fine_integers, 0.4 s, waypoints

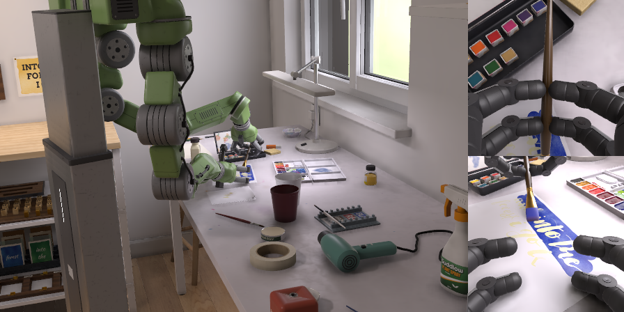R 453 139 21, 77 52 -36, 56 -83 0, 46, tips 18 -31 131, 18 31 131, -18 31 131, -18 -31 131. L 586 267 49, 40 41 -82, 67 -74 -3, 1, tips 19 9 130, 18 -8 131, -18 -9 130, -18 10 130. Base. Camera -527 -1574 649, 48 84 -27, 86 -51 -5
45349,13887,2087,-22541,-6849,-15386,4586,1832,-3113,13068,1842,3073,13083,-1842,3086,13051,-1842,-3089,13056,58586,26687,4928,-26001,-9926,-7963,132,1850,910,13016,1842,-823,13078,-1842,-896,12955,-1842,1016,12958,0,0,0

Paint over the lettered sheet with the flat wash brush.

45318,13606,660,-22673,-6819,-15317,4596,1831,-3130,13024,1842,3099,13092,-1842,3574,13265,-1842,-4484,13451,60674,30727,4802,-25966,-9931,-8083,0,1804,-869,11605,1842,1986,10757,-1842,2008,10561,-1842,-1983,10561,-16,-18,4
